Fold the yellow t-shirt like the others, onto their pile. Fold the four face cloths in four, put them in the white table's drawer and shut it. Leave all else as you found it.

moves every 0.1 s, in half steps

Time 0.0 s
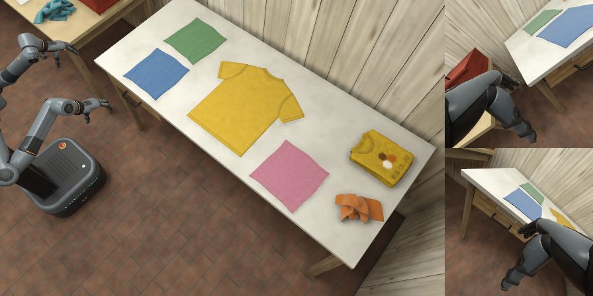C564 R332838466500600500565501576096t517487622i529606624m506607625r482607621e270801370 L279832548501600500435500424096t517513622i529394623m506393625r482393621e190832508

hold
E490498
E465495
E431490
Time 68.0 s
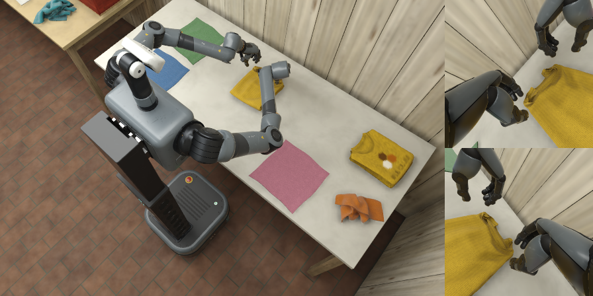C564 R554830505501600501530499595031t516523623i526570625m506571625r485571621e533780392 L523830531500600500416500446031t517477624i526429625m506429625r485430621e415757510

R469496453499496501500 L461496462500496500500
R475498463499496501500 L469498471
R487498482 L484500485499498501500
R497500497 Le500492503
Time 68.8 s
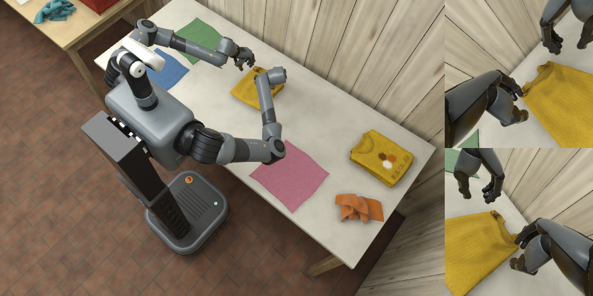C564 R549829497499600500527500596031t516523623i526570625m506571625r485571621e535781384 L516829525500600500417500444031t517477624i526429625m506429625r485430621e408756512

R466504474506494498500t500498500i500502500m500502500r500502500 L476504467504486496500t500502500i500498500m500498500r500498500
R457510463507492496500 L469510456506478495500
R451516460509490498500t500498500i500502500m500502500r500502500 L466516450506474495500t500502500i500498500m500498500r500498500
R453526462509488498500 L465526448507472493500
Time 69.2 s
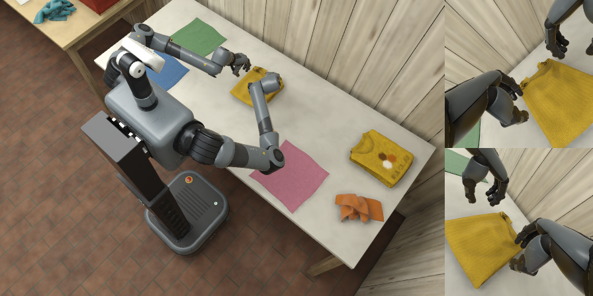C564 R542831492501600505523495597034t516522623i526572625m506572625r485573621e534785374 L511831518503600503425504434034t517479624i526428625m506427625r485428621e403761511

R457534466509488498500 L469534450507470493500
R461546471509490498500 L473546454507472493500e498546480
R466554477510490499500 L477554462507476493500e504544478
R474556483508492501500 L481556466506480495500e506544476
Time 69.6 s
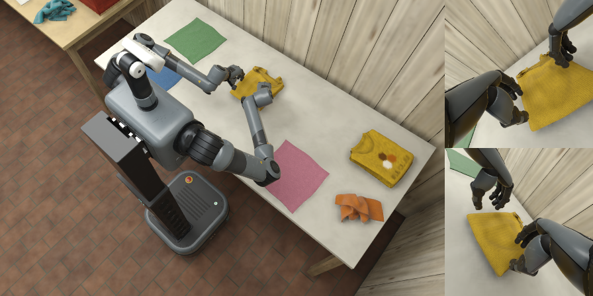C564 R531840484502599513514487598036t516521623i526573625m506573625r485574621e529790365 L504840507507599510442513419036t517479624i526427625m506427625r485427621e402771506

R482550489507494499500 L486550475506484498500e508538476
R490530495 L492530488
hold
R500500500 L500502500500500500500
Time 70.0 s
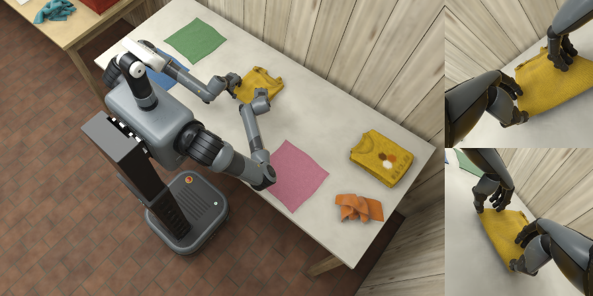C564 R529847483502599516511484598036t516521623i526573625m506573625r485574621e526793363 L503847504508599514449516416036t517479624i526427625m506427625r485427621e403776503

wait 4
R500498500
hold
hold
hold
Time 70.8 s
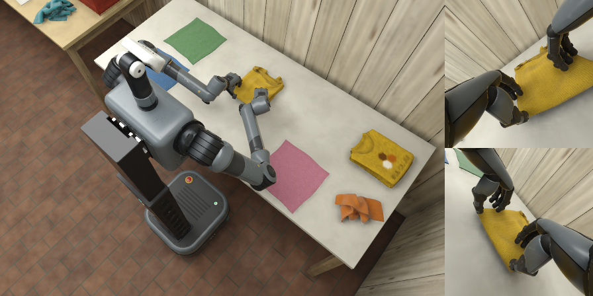C564 R529847483502599516511484598036t516521623i526573625m506573625r485574621e526793363 L503847504508599513449516416036t517479624i526427625m506427625r485427621e403776503

R500506500 L500504500
R499512499 L499512499
R496518496500498500500 L499518499
R498520494 L497518500500498500500
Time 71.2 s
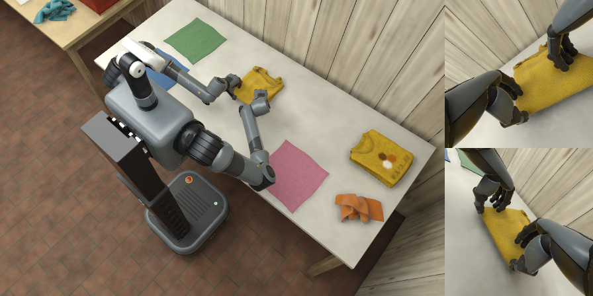C564 R529850482502599516510484598036t516521623i526573625m506573625r485574621e526793363 L502850504508599514449516416036t517479624i526427625m506427625r485427621e403778502

R496518496 L499516499
R497514497 L499514499
L500508500
R499504499
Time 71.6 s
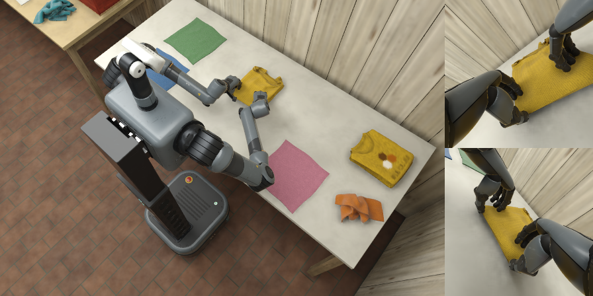C564 R528852482502599516510484598036t516521623i526573625m506573625r485574621e525794362 L502852504508599514449516415036t517479624i526427625m506426625r485427621e403779501

hold
hold
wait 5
R500502500 L500504500
R501506501
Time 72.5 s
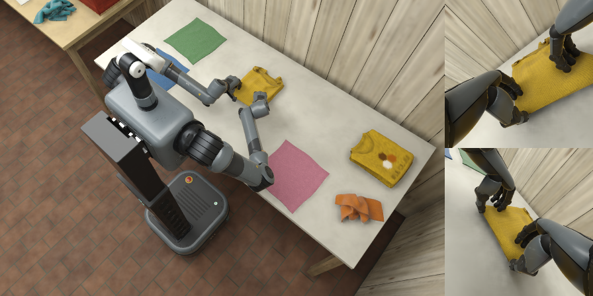C564 R528853482502599516510484598036t516521623i526573625m506574625r485574621e525794362 L502853504508599514449516415036t517479624i526427625m506427625r485427621e403779501

R500508503 L500506500
R499506501
R500506500 L500504500
L500504500
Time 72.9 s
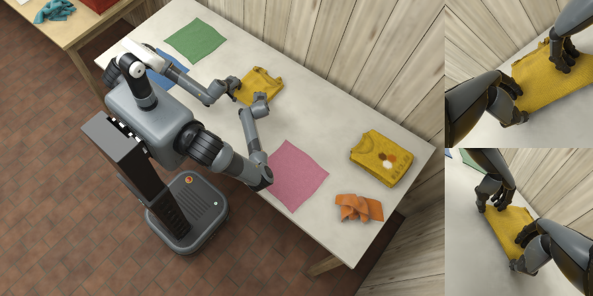C564 R528854482502599516510484598036t516521623i526573625m506573625r485574621e524795363 L502853504508599514449516415036t517479624i526427625m506427625r485427621e404779501

R500504500
Rt501499501 L501504501t500501500
hold
hold
R501504501
Rr500500499
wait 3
